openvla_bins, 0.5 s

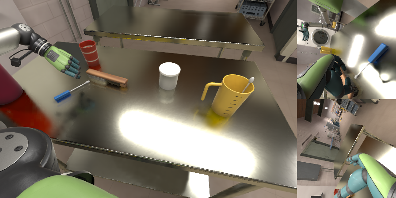R 353 -109 205, -78 -52 36, 56 -31 77, 96, tips 15 -12 123, 21 106 124, 4 106 125, -13 107 122, -28 104 102. L -316 -107 629, 37 33 87, -72 -49 49, 12, tips 18 -28 107, 18 -66 108, 7 -44 74, -10 -41 66, -21 -39 60. Camera 1450, 0 -67 -74

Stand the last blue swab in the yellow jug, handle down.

128 128 128 128 128 128 255 128 128 128 128 128 128 128 128 128 128 128 128 128 128 128 134 139 146 128 128 128 32 128 128 128 128 128 128 128 128 128 128 128 128 128 128 128
